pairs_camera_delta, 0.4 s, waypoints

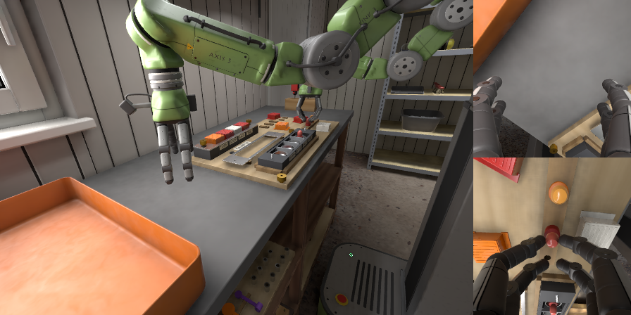R 308 -169 927, -3 97 23, 91 12 -40, 16, tips 18 -15 147, 18 17 147, -18 13 146, -18 -12 146. L -121 5 467, 6 91 41, -18 -39 90, 126, tips 18 74 147, 18 -74 147, -18 -74 147, -18 74 147. Base. Camera 1152, -6 -91 -40

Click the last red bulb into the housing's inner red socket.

R: position x=+0 y=+0 z=+0 grip=-16 thumb thumb_x=+0 thumb_y=+27 thumb_z=-14 index index_x=+0 index_y=-36 index_z=-21 middle middle_x=+0 middle_y=-32 middle_z=-18 ring ring_x=+0 ring_y=+32 ring_z=-19 | L: position x=+0 y=+0 z=+0 | base forward=+0 left=+0 turn_left=+0.0
